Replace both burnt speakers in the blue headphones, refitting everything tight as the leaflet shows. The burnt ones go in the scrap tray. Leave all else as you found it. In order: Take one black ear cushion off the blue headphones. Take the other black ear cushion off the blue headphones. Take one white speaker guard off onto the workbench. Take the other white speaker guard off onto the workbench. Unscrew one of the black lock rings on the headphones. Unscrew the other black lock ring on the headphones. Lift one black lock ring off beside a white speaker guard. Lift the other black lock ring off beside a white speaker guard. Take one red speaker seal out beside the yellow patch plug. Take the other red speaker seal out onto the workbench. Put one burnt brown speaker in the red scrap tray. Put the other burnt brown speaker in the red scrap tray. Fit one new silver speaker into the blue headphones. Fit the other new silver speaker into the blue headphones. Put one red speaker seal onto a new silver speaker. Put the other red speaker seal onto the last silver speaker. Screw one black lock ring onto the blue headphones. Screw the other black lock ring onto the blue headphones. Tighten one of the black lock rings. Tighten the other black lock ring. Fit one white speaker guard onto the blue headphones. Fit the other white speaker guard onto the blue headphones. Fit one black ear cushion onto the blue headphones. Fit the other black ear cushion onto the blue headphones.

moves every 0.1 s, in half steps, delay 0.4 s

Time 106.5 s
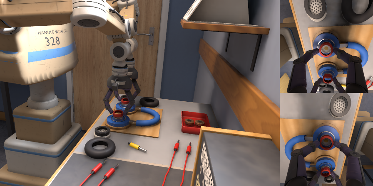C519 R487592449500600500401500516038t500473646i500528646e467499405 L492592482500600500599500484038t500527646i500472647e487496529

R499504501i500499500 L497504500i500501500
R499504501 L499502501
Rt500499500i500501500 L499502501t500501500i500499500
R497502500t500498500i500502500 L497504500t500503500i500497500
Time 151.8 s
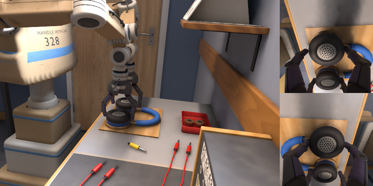C519 R487597449500600500401500516093t500446646i500555646e467500407 L492597482500600500599500484105t500560646i500439646e487500529

Rt500501500 Lt500499500
R499498499
Rt500501501 L497498500
hold
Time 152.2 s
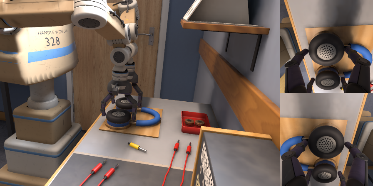C519 R487597449500600500401500516106t500438645i500561646e467500407 L492597482500600500599500484104t500561646i500440646e487500529

hold
R497472500t500491500i500508500 L497472500t500509500i500492500e496476499
R497444500t500489499e493458496 L499444501
R494416497t500493499 L497416506i500493500
R488402492t500499500 L493402513
R477404475 L485404530
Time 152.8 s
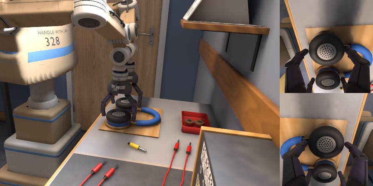C519 R487597449500600500401500516104t500440646i500560646e467500407 L492597482500600500599500484103t500560646i500440646e487500529

R463416460 L479416549
R447444442 L468444572
R439474431 L464472584
R443492435 L465492577
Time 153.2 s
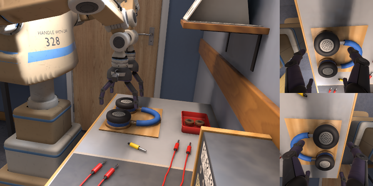C519 R486582448500600500401500516121t500431646i500568646e465489404 L492582484500600500599500484120t500569646i500432646e486489532

R455498449 L473498560
R474498472 L484500534
hold
L497498503
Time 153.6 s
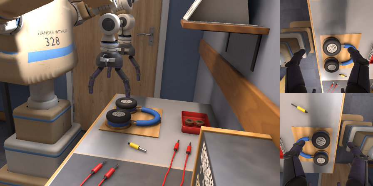C519 R477570438501600500401501516120t500431646i500568646e459480390 L486570497500600499599499484120t500569646i500432646e485481547

R497500500
hold
R497498500
hold
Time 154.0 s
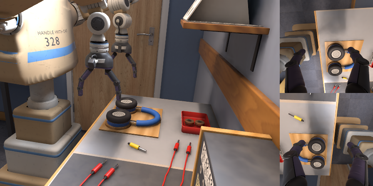C519 R471570431500600500401500516120t500431646i500568646e456480383 L483570505500600500599500484120t500569646i500432646e484480555

hold
hold
L497498500
hold
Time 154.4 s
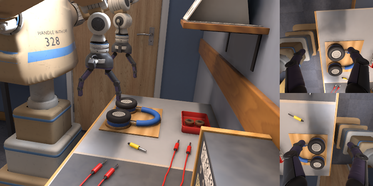C519 R471570431500600500401500516120t500431646i500568646e456480383 L483570505500600500599500484120t500569646i500432646e484480555

hold
hold
hold
hold
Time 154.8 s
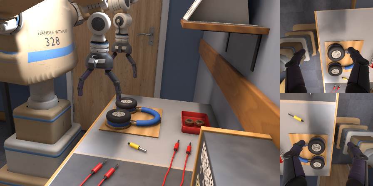C519 R471570431500600500401500516120t500431646i500568646e456480383 L483570505500600500599500484120t500569646i500432646e484480555

hold
hold
hold
hold
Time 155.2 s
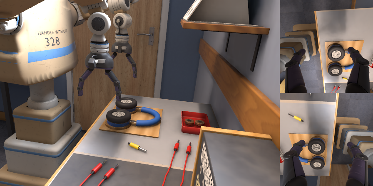C519 R471570431500600500401500516120t500431646i500568646e456480383 L483570505500600500599500484120t500569646i500432646e484480555

done
